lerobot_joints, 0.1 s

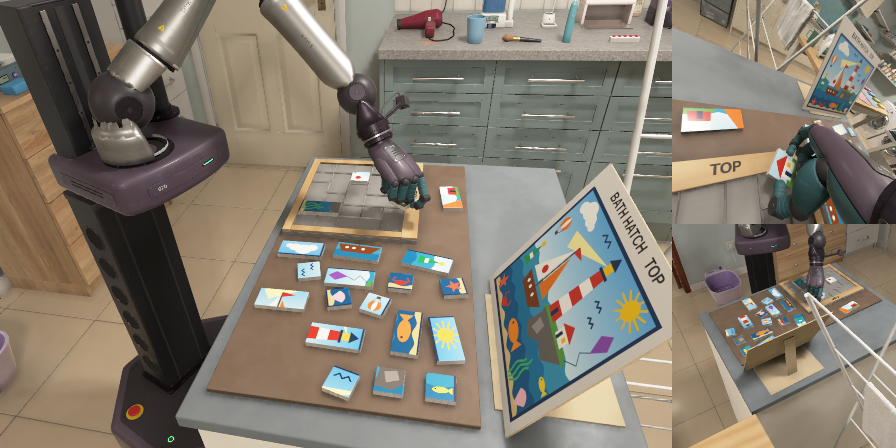R joints -67 50 -43 101 6 16 52, 532 247 49, -2 1 -100, 97 -26 -2, 22, tips 17 21 107, 17 72 108, 6 45 63, -10 42 56, -22 41 51. Torso joints 719. Camera 883 -477 579, -48 66 -58, 83 55 -5
{"j1.pos": -67.3, "j2.pos": 50.4, "j3.pos": -42.6, "j4.pos": 101.4, "j5.pos": 6.3, "j6.pos": 15.5, "j7.pos": 52.3, "grip.pos": 23, "thumb_x.pos": 16.7, "thumb_y.pos": 20.8, "thumb_z.pos": 106.8, "index_x.pos": 16.6, "index_y.pos": 71.9, "index_z.pos": 107.6, "middle_x.pos": 6.1, "middle_y.pos": 44.6, "middle_z.pos": 63.0, "ring_x.pos": -10.2, "ring_y.pos": 41.6, "ring_z.pos": 56.4, "little_x.pos": -21.7, "little_y.pos": 41.5, "little_z.pos": 51.2, "t1.pos": 718.7}

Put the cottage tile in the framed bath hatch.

{"j1.pos": -83.8, "j2.pos": 58.2, "j3.pos": -56.8, "j4.pos": 103.1, "j5.pos": 13.6, "j6.pos": 38.1, "j7.pos": 81.2, "grip.pos": 8, "thumb_x.pos": 16.7, "thumb_y.pos": 30.4, "thumb_z.pos": 104.2, "index_x.pos": 18.0, "index_y.pos": 61.9, "index_z.pos": 104.2, "middle_x.pos": 6.1, "middle_y.pos": 44.8, "middle_z.pos": 63.0, "ring_x.pos": -10.2, "ring_y.pos": 43.6, "ring_z.pos": 55.4, "little_x.pos": -21.3, "little_y.pos": 41.5, "little_z.pos": 51.0, "t1.pos": 718.8}
